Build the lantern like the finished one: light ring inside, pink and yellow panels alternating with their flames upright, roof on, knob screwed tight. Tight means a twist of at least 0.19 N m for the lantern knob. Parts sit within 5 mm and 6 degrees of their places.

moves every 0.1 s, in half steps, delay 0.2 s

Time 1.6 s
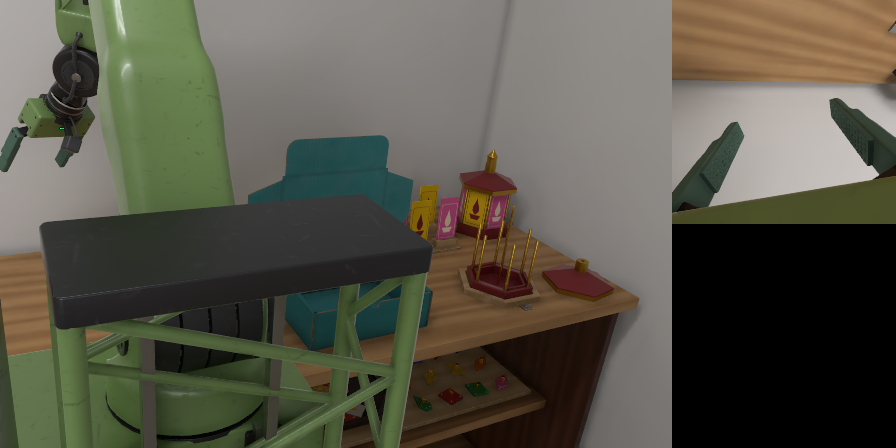C522 R366603539447582521445486418104e421445486

hold
R500494500
R500482500
R505462491
R513444480
R527438462
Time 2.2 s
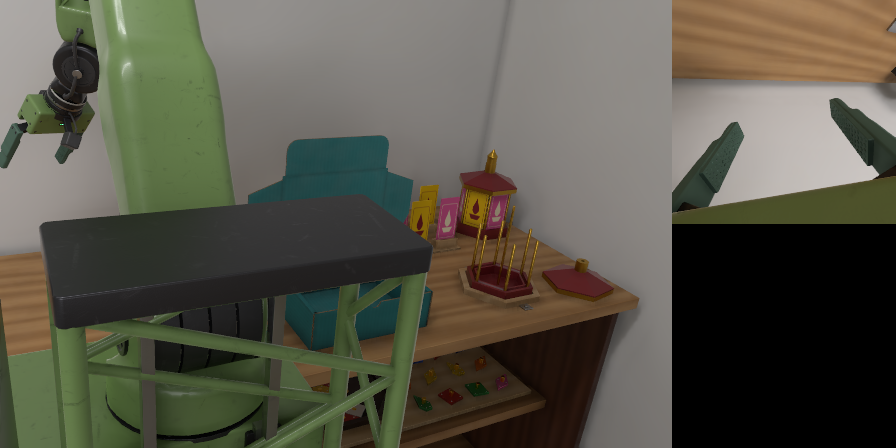C522 R366600539447582521445486418104e422443485

R538442445
R543446435
R544446433
R541446438
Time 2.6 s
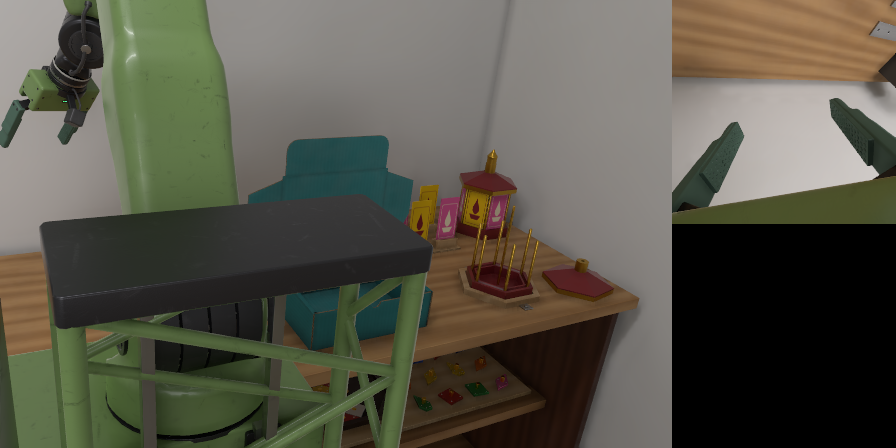C522 R372587530447582522445486418104e430434472

R537448447
R529458459
R518472474
R509488487
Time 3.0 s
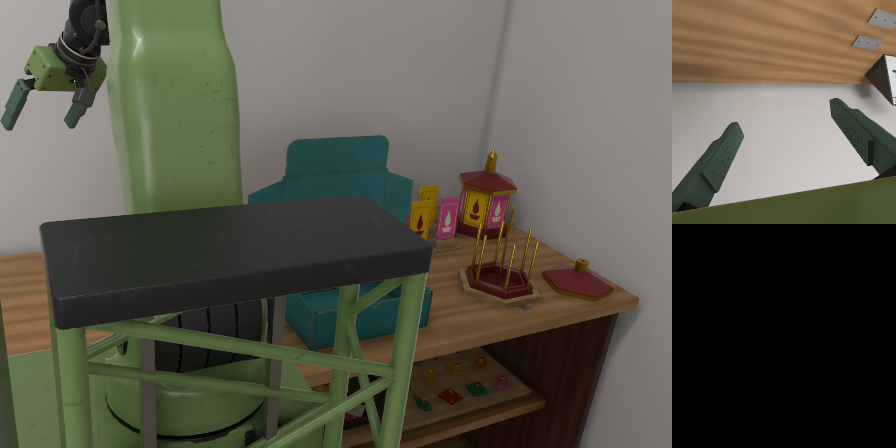C522 R381576517447582522445486418104e440424454

hold
R500500500
hold
hold
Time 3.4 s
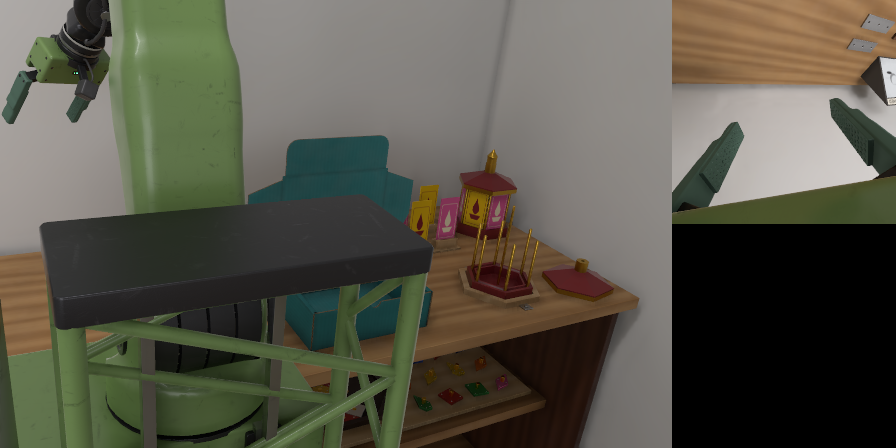C522 R383573515447582521445486418104e444422448

B500501497
B500502490
B500505481
B500507471
B499510461
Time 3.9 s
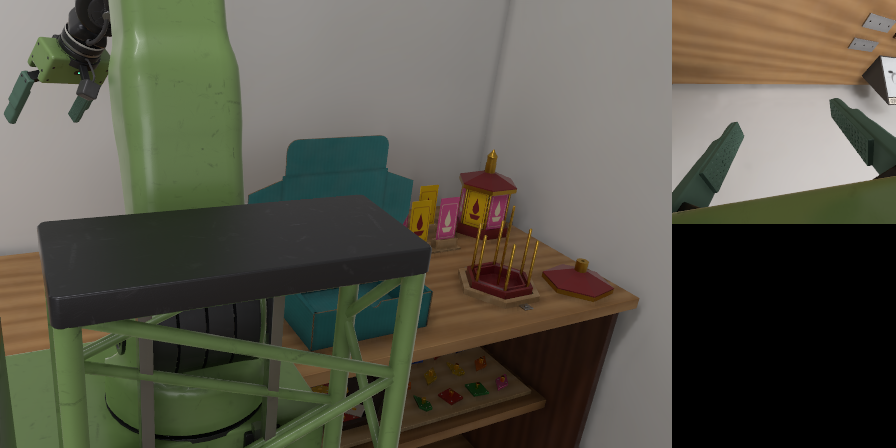C522 R384573516448582522444486418104e444422449

B499512452
B499514445
B498516438
B496518432
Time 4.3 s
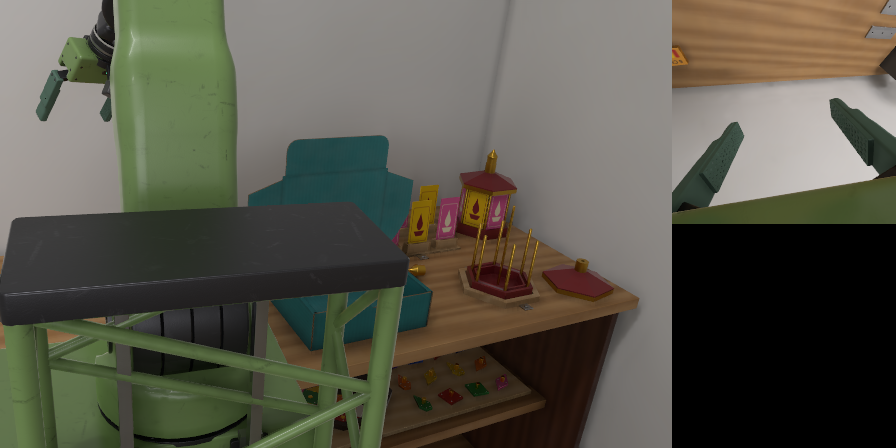C522 R396573523450582528435486425104e448422450

B495519427
B494520424
R499500502 B493521421
B492521420
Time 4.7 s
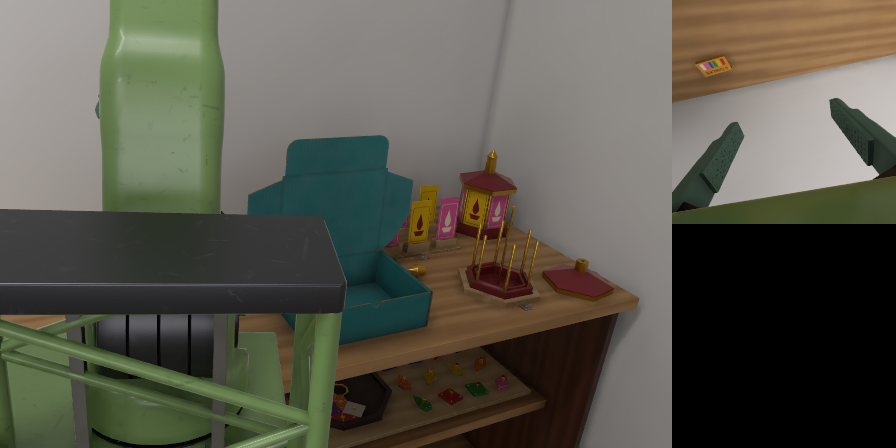C522 R419573532457582537422486440104e455422450

B490519420
B489518421
B488517424
B488516428
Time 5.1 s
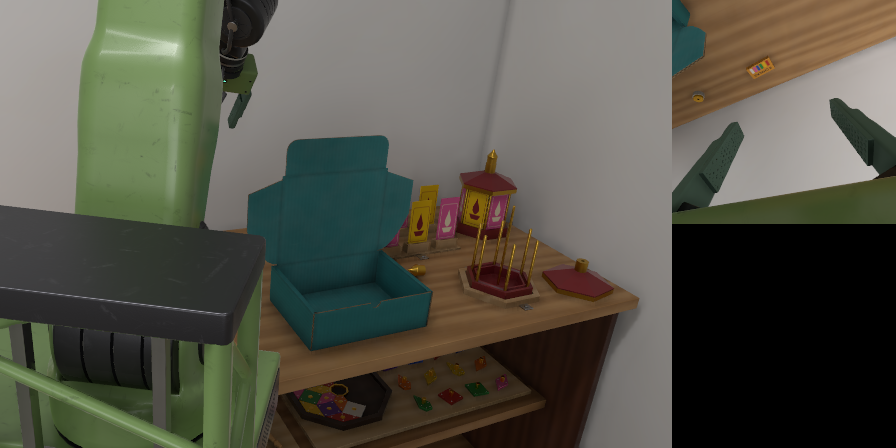C522 R448573535467582546409486460104e464422446

B488514432
B488512438
B490510445
B491508453
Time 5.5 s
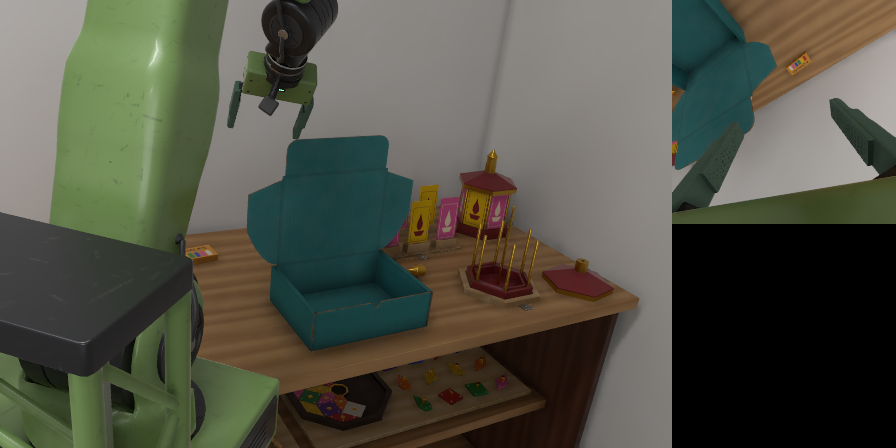C522 R477573529478582552403486481104e472422438

B492506462
B494504471
B496503480
B498501490
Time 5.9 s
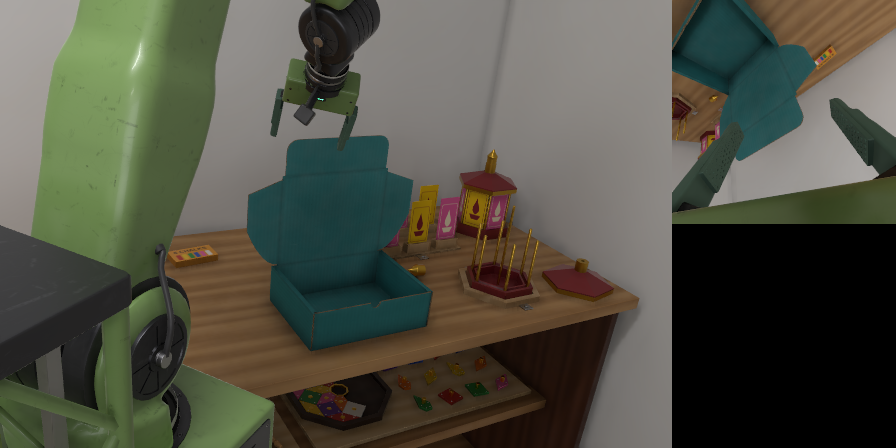C522 R495573520486582555401486496104e477422432

hold
hold
hold
hold
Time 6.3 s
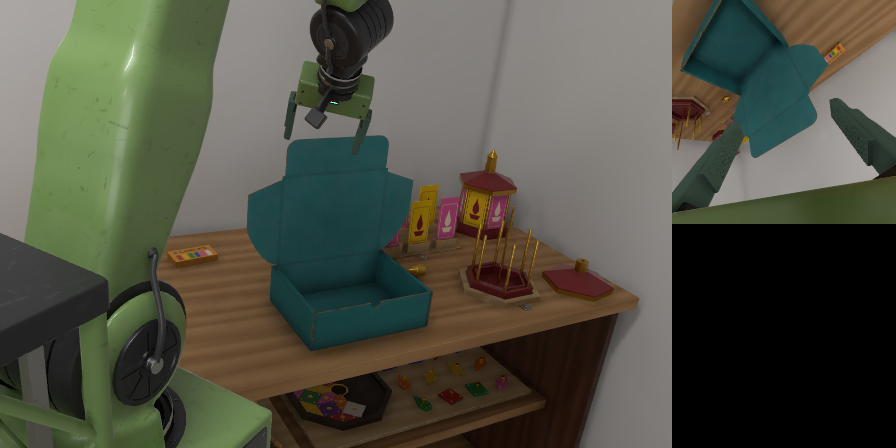C522 R499573517488582556401486500104e478422430

R502500501
R504500514501498498500
R510500528501492494460
R517502545500484487460
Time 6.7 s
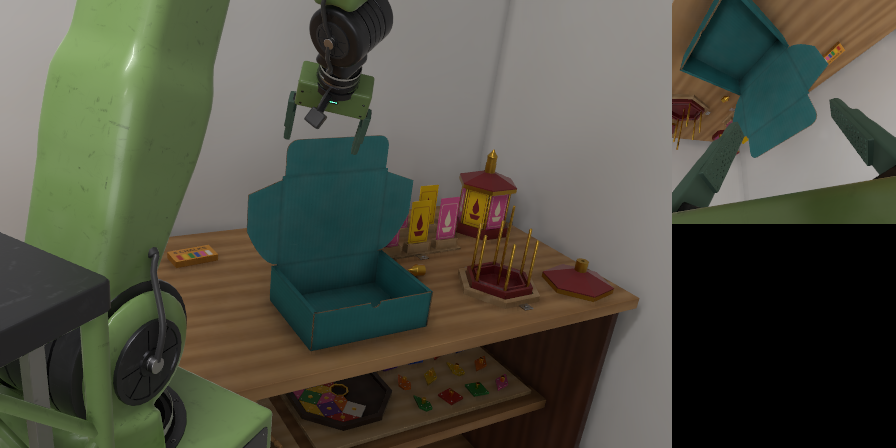C522 R499573518488582556401486500104e478422430

R520500556501476480460
R522500561501472476462
R522500561501470476500
R519500562503470477500
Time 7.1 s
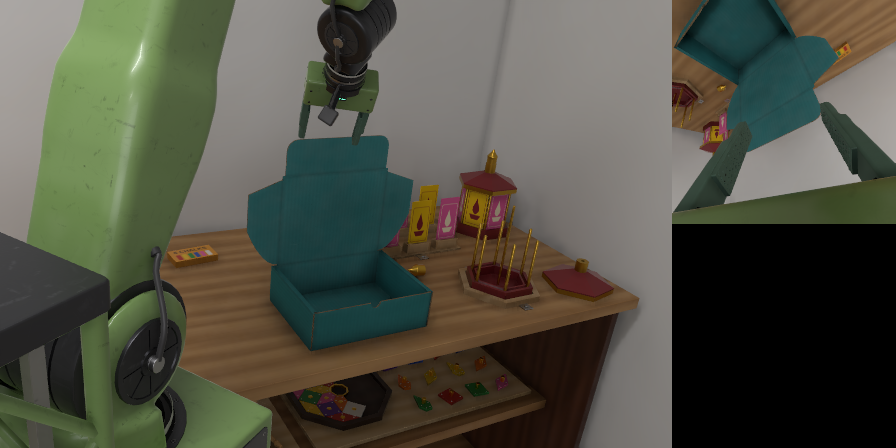C522 R502573527490583555401495488074e480424435

R519500562503472477500
R518498564501472476500
R516500565501472476500
R514502564504472475500
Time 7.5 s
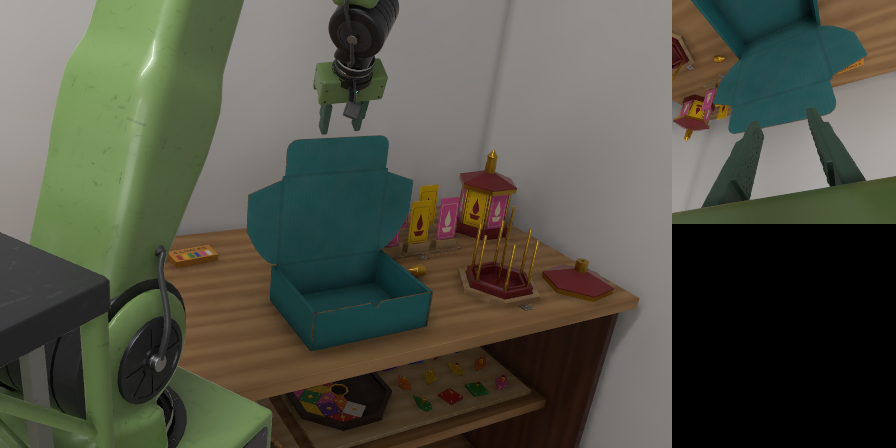C522 R507573540492584554407513466050e482427444

R514500564504472475500
R512500563501472476500
R511502565501472476500
R509504565503472477500
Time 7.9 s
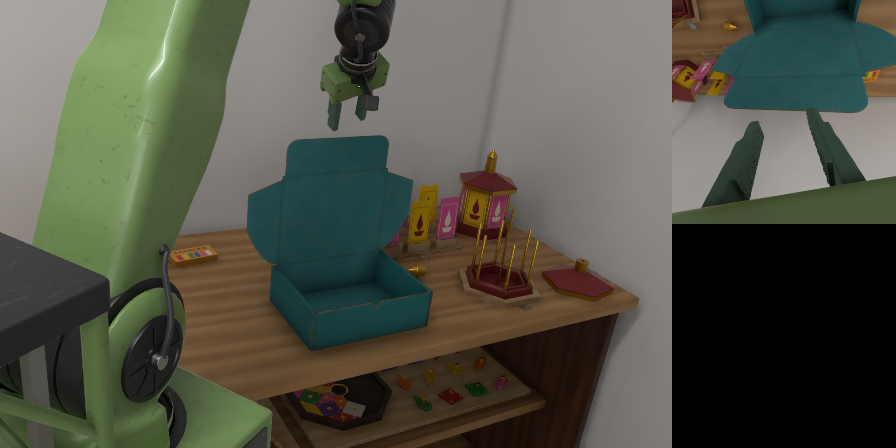C522 R510574554496584554420530448050e483431452

R506504566503474477500
R504504565502474474500
R502506564502472474500
R500508565501472476500
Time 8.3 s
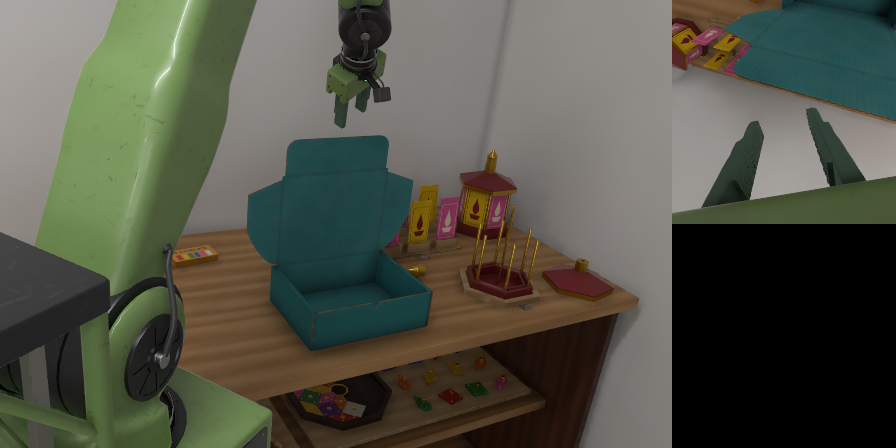C522 R512574568500584555440544433050e483436461

R498512564501472476500
R493514564501472476500
R493516562501472476500
R490518562500472475500
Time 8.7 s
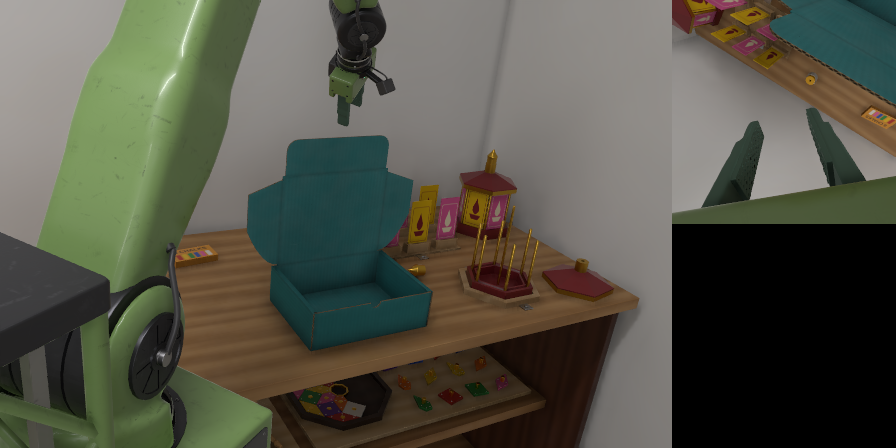C522 R512577583504583556465554423050e483441471

R486524561500472475500
R485530558500472475500
R483534554499472477500
R480538551499472477500
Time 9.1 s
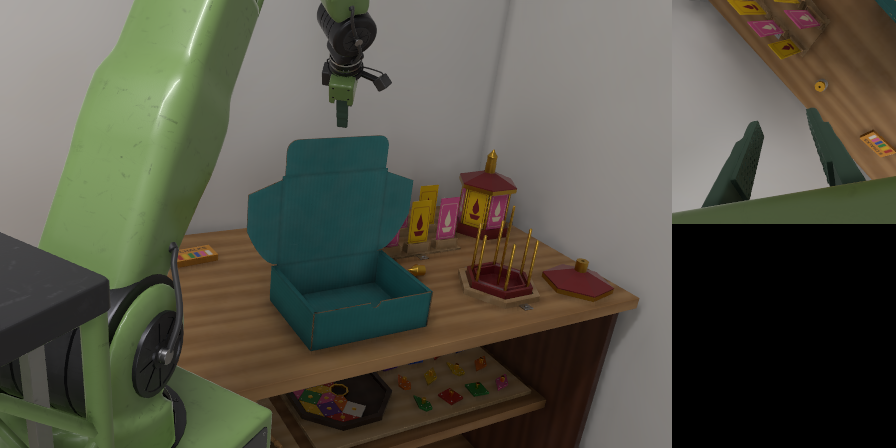C522 R509581596507582557493557418050e481448481

R482542547499472477500
R480546542496470478500
R480552537496470478500
R482556534494472477500
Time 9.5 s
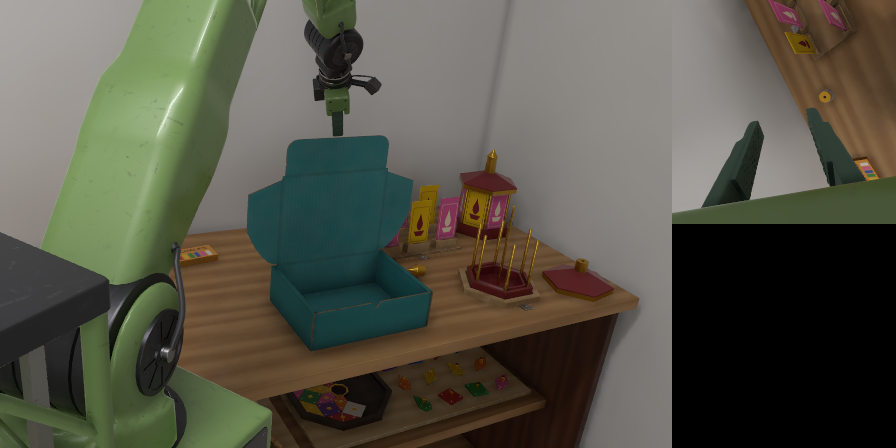C522 R505590607509581558520555419050e480456492

R482558531494472477500
R483562525494472477500
R484564521493472478500
R486566518493470478500
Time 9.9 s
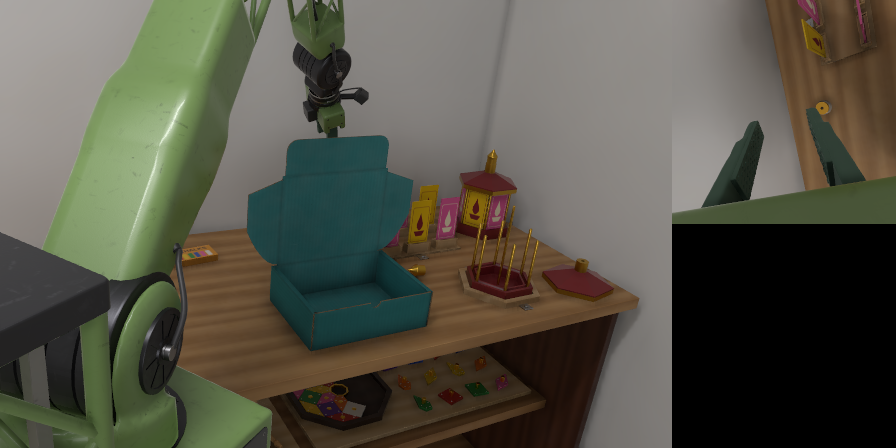C522 R501602614510582557547546425050e478465502

R487568516493470478500
R488568514495470479500
R490570511493470478500
R492572507493470478500
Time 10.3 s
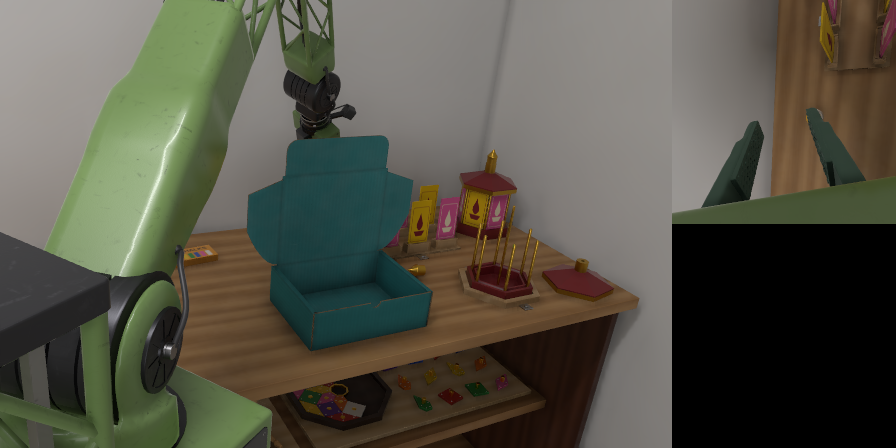C522 R498616618511583555570533436050e477475511

R493572505494470481500
R495574506494470481500
R495574504494470481500
R497574501494470481500
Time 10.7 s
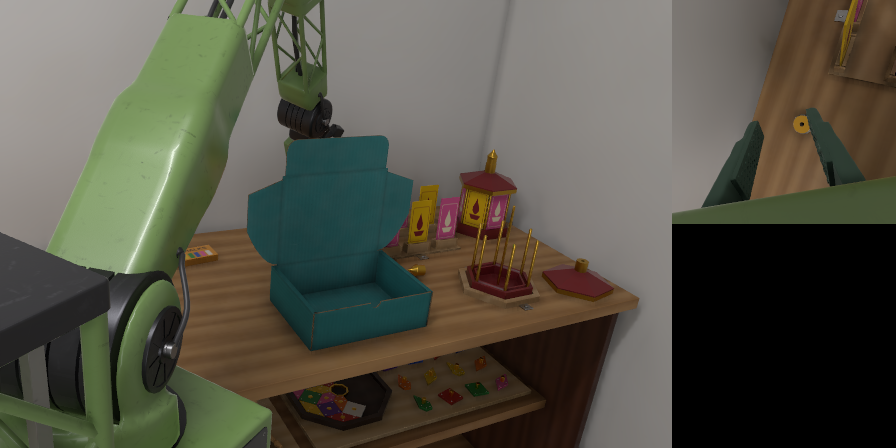C522 R496632620512583554587518453050e477486519

R497570501494470481500
R499556502496478486500
R500540500499488493500
R501518498499494497500
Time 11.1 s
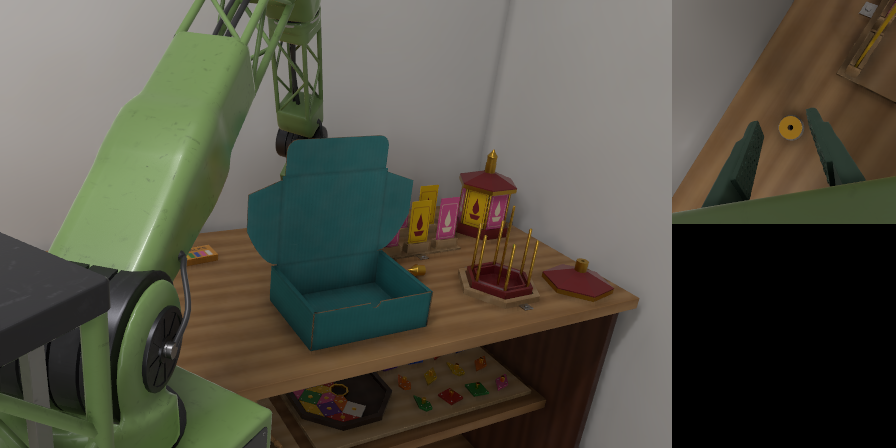C522 R495648621512584553597503474050e477497527

hold
hold
hold
R498508504
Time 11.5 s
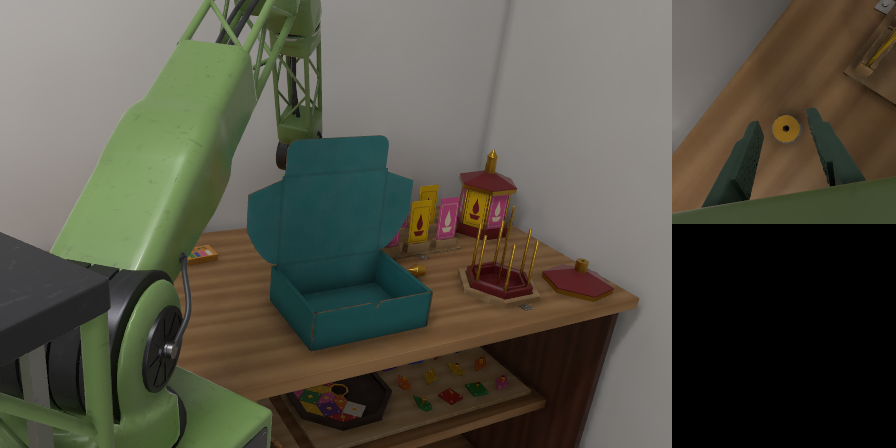C522 R495654621511584553598499480050e478501529

R497518505
R499530506500502500500
R499534506
R498532504
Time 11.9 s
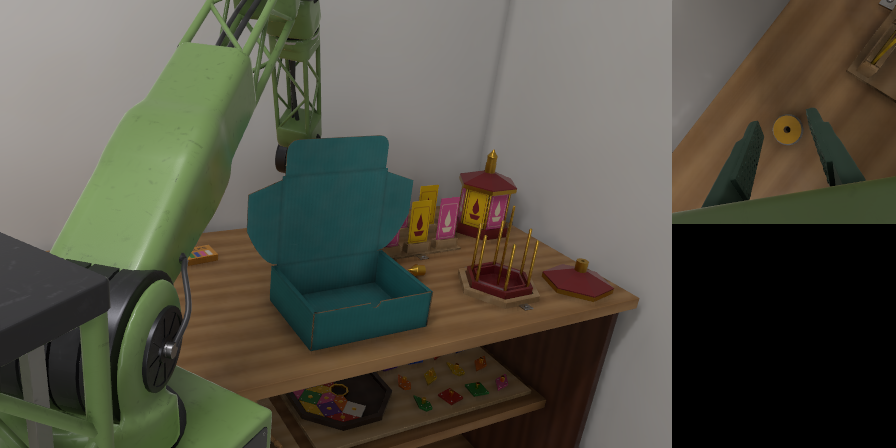C522 R495656622511584553598500480050e478503530

R499524502
R500510500502500501500
hold
hold
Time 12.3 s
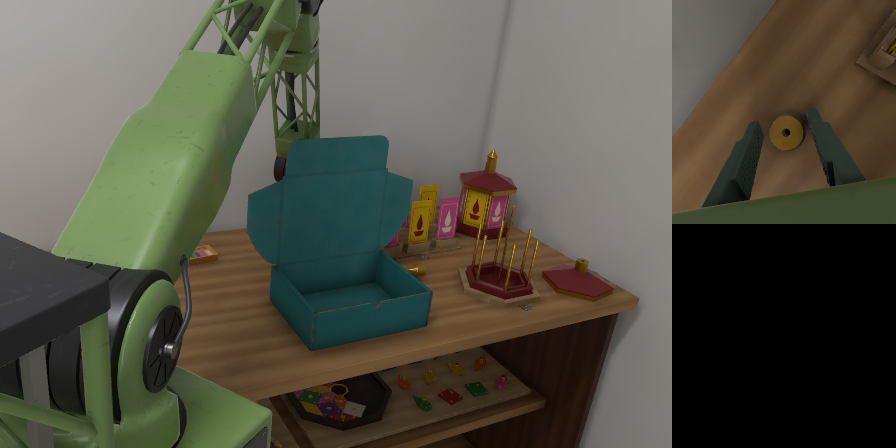C522 R495662622511584553598500479050e478508533

hold
R500500500500500500478
hold
hold
hold
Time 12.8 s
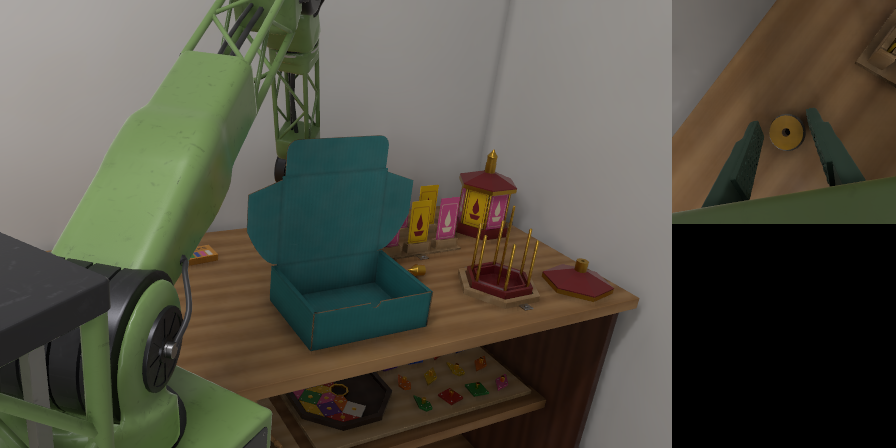C522 R495662622511584553598500479047e478508533

hold
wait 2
R500500500500500500490
hold
hold
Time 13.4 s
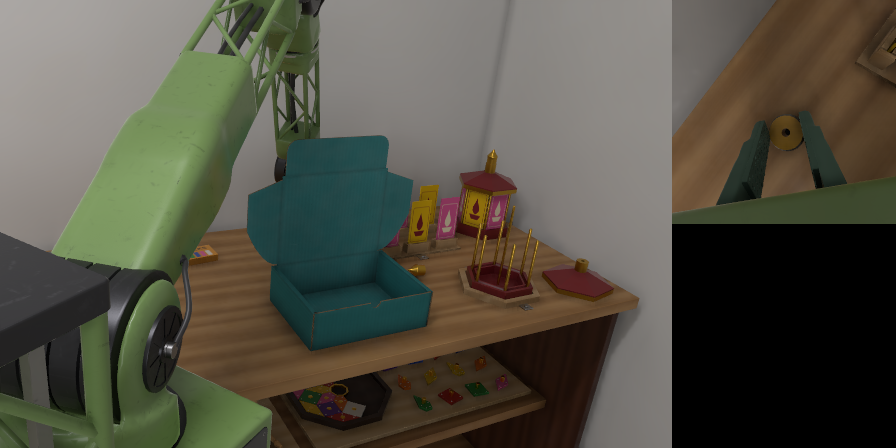C522 R495662622511584553598500479034e478508533

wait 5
R499500502
hold
hold
hold
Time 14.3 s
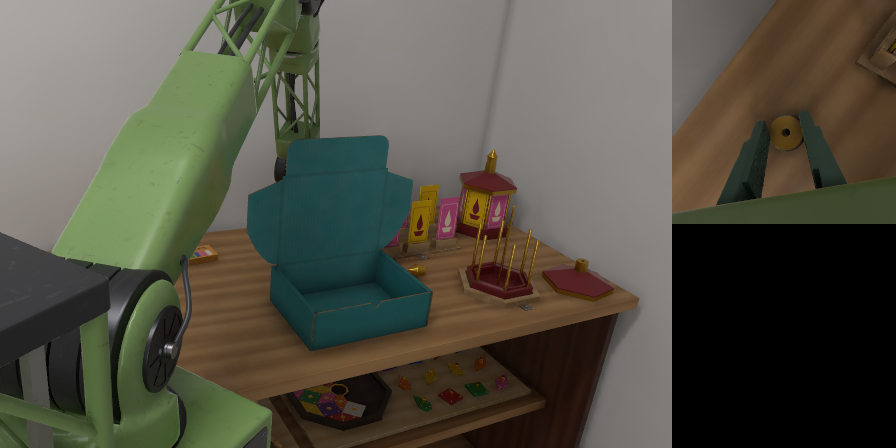C522 R495662622511584553598500479034e478508533

R500486500
R502468501
R511438501499496497500
R521418502498494495500
R539410503498494495500
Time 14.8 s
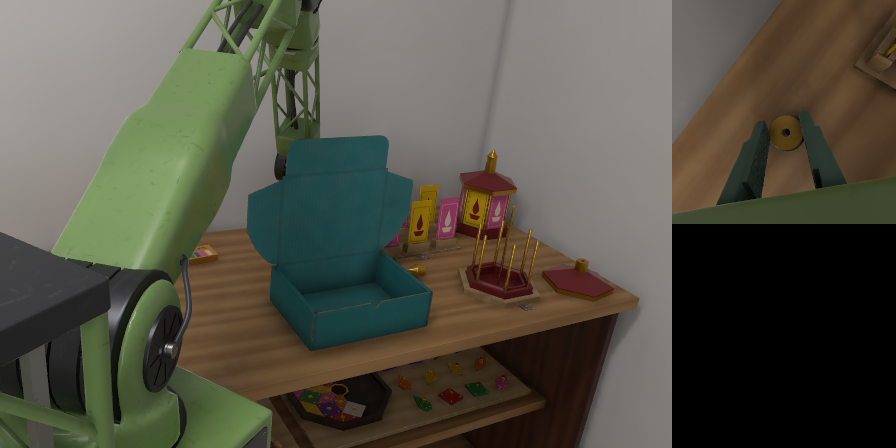C522 R495659622511584553598500479034e478506532

R556412505500496496500
R572418504500496496500
R579426501498498495500
R583436496497498496500
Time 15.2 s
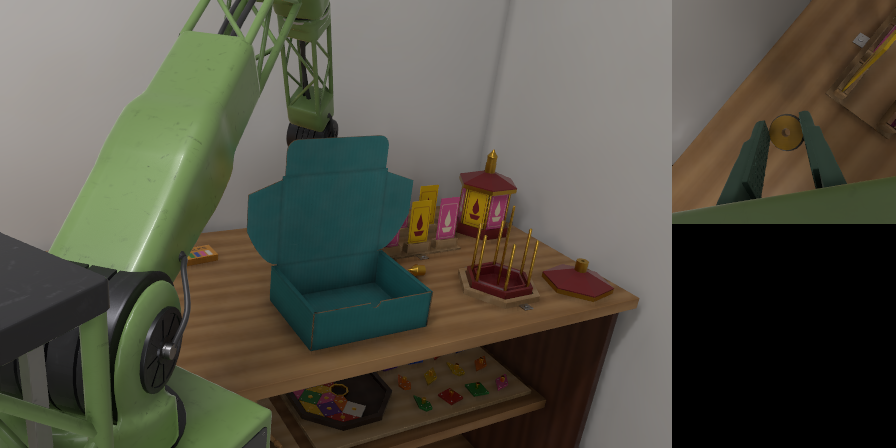C522 R503641623512584553599496483034e481493524

R587442494499498497500
R592446487
R595452482500498500500
R596456480498496499500
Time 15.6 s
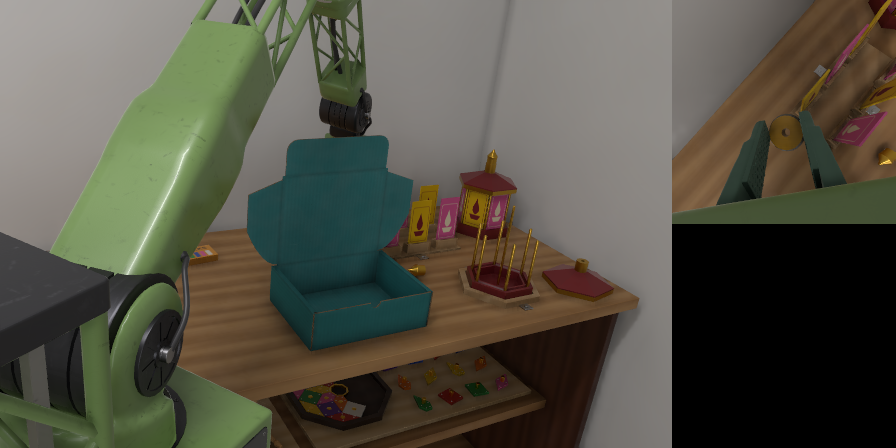C522 R521626623514584552599493485034e491486516

R594458475
R597462470498498499500
R597466465497498501500
R596470463499496502500
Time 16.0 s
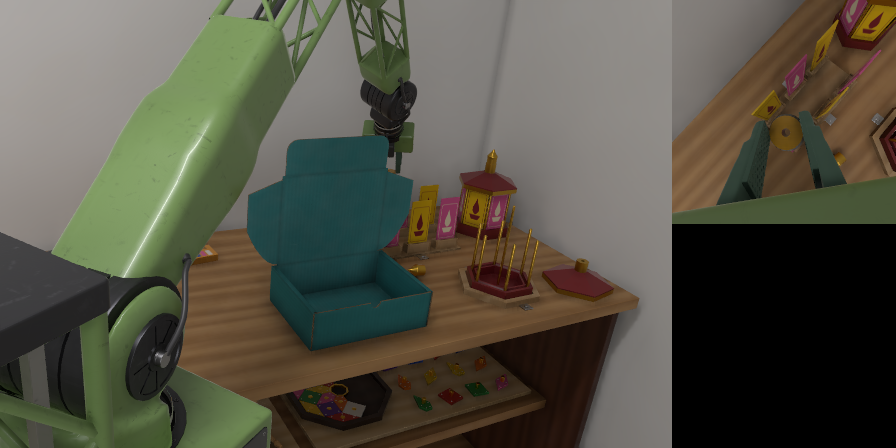C522 R542616619513585552599493487034e503482509

R596472460
R594478454499496502500
R591482451499496502500
R593486447501496503500
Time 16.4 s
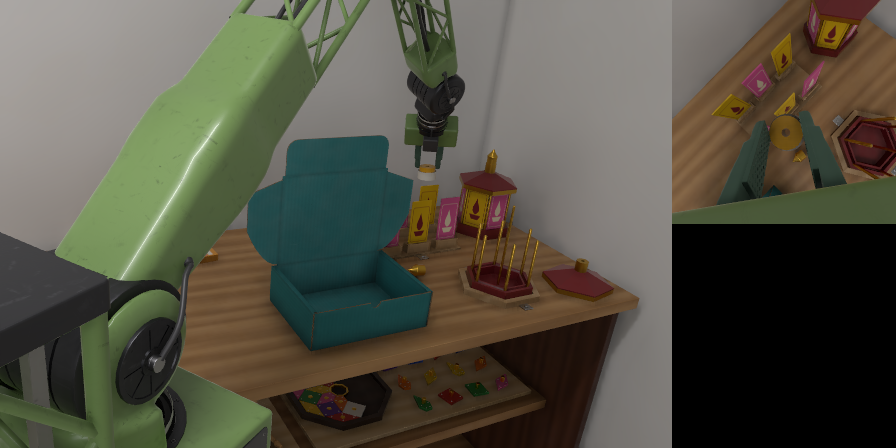C522 R563609611511585551599493489034e515479501

R591488446502496505500
R591494444502496505500
R589502443503496504500
R585510445503496504500
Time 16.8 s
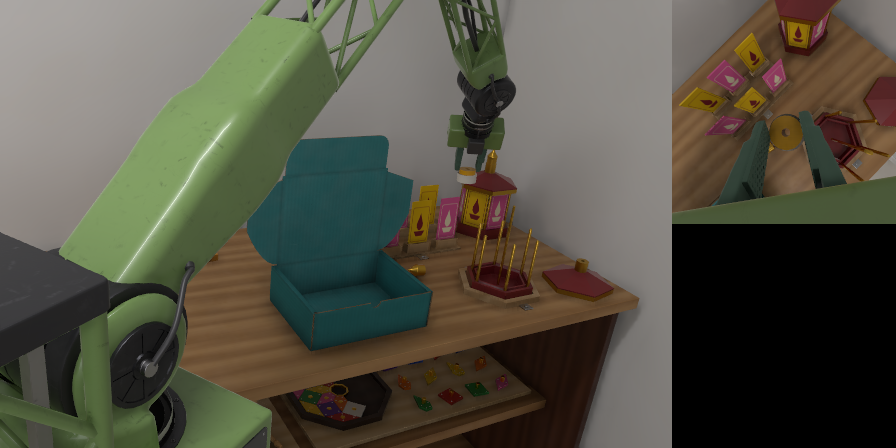C522 R583605600507585552600496493034e528479493

R578516451503496504500
R555520468501496503500
R532518483
R513514493500498500500
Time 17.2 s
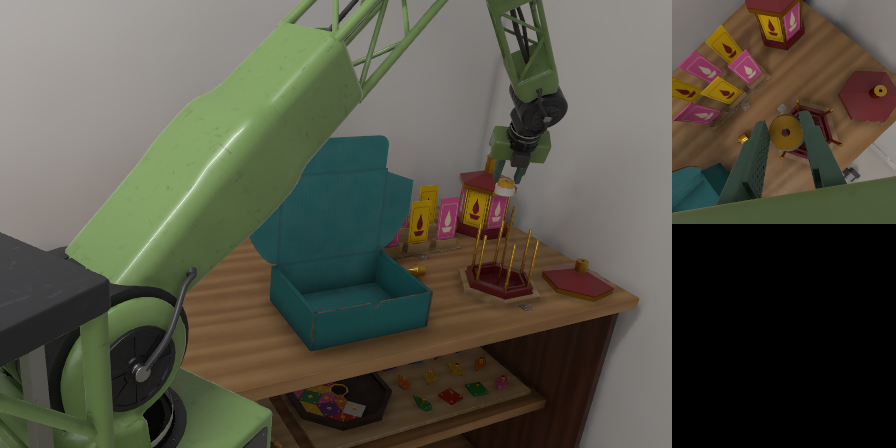C522 R602607588503584554600499496034e541482485

hold
hold
hold
R497508501
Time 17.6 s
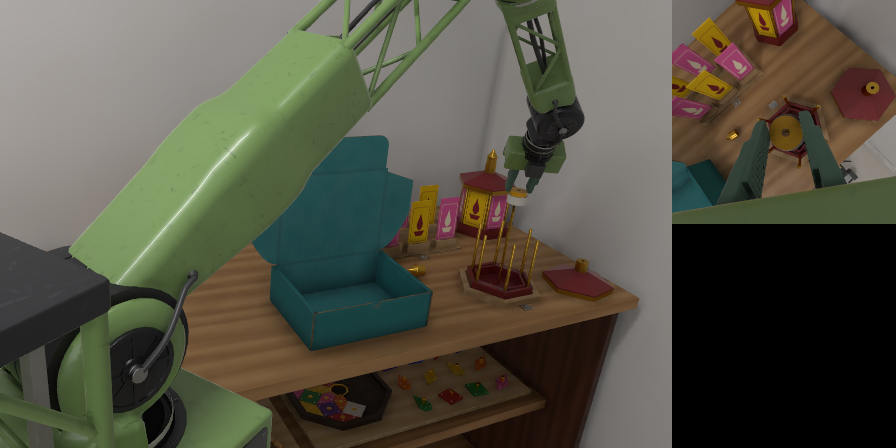C522 R606610585501584554600500498034e545484485

R497518501502502501500
R496526503
R498532499
R500546500
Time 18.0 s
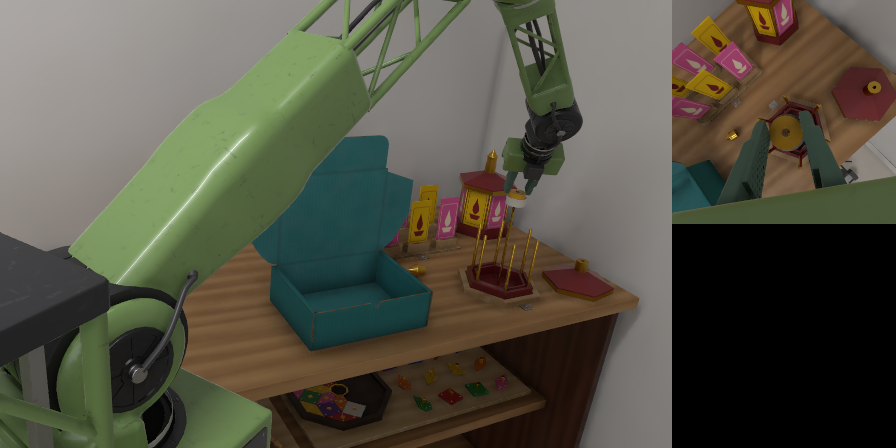C522 R606612586502584554600500497034e545485485

R500560500
R500574500
R500580500
R502586501
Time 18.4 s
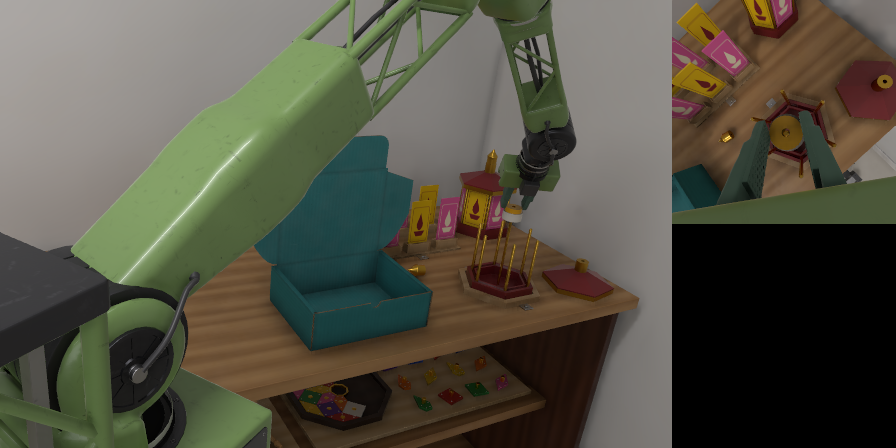C522 R606622586501584554600500497034e548490488

R500582500
R500568500
R500554500
R500540500
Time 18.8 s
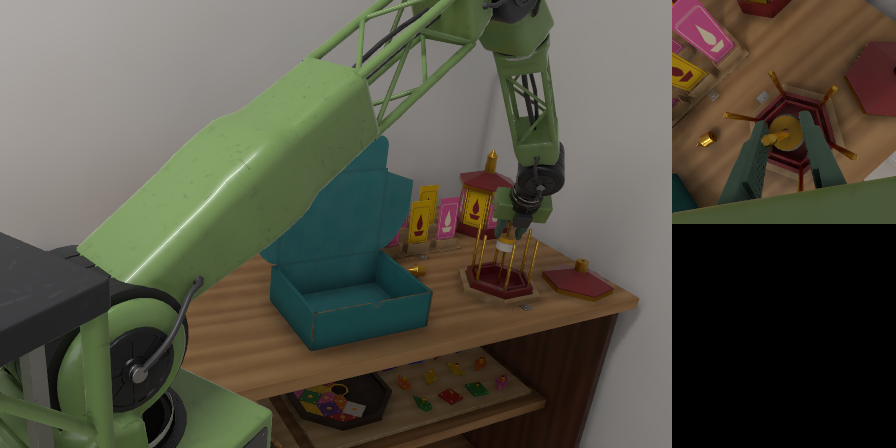C522 R606640586501584554600500497034e552501493

R500530500
R500516500
hold
hold
